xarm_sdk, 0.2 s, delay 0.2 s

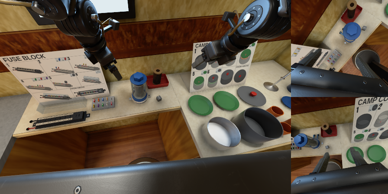R 474 -267 310, 46 11 -88, 23 -97 0, 66. L 498 104 296, 33 -11 -94, -82 -52 -23, 110. Base. Head -5 54. Camera 123 -6 592, 58 -5 -81, -8 -100 0
right.set_servo_cartesian([473.9, -266.7, 309.5, 179.8, -27.9, 13.6])
right.set_gripper_position(507)
left.set_servo_cartesian([497.7, 103.8, 295.5, -166.5, -14.9, -61.0])
left.set_gripper_position(850)
base.move(0.0, 0.0, 0.0)
head.move(-4.6, 54.3)

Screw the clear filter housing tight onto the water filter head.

right.set_servo_cartesian([473.7, -266.6, 309.5, 179.8, -27.9, 13.6])
left.set_servo_cartesian([479.6, 143.8, 315.6, -177.2, -26.6, -23.5])
